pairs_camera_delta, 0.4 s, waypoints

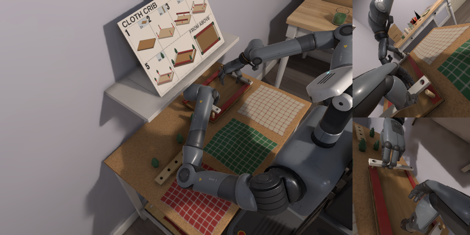R 281 -187 1370, 8 63 77, -99 -2 13, 56, tips 17 10 123, 27 83 125, 6 83 125, -13 40 66. L 172 -60 1291, 8 53 85, -70 63 -33, 19, tips 17 -29 123, 25 -64 124, 6 -64 124, -14 -43 56. Base. Camera 1058, -9 -63 -77

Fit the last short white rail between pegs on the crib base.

R: position x=+0 y=+0 z=+0 grip=+1 thumb thumb_x=+0 thumb_y=+0 thumb_z=+0 index index_x=+0 index_y=+0 index_z=+0 middle middle_x=+0 middle_y=+0 middle_z=+0 ring ring_x=+0 ring_y=+0 ring_z=-1 | L: position x=-3 y=-1 z=+1 rotation rx=+0.2 ry=-0.1 rz=+0.0 grip=-15 thumb thumb_x=+1 thumb_y=-15 thumb_z=-4 index index_x=+0 index_y=+7 index_z=-2 middle middle_x=+0 middle_y=+9 middle_z=-4 ring ring_x=+0 ring_y=+0 ring_z=+0 | base forward=+0 left=+0 turn_left=+0.0
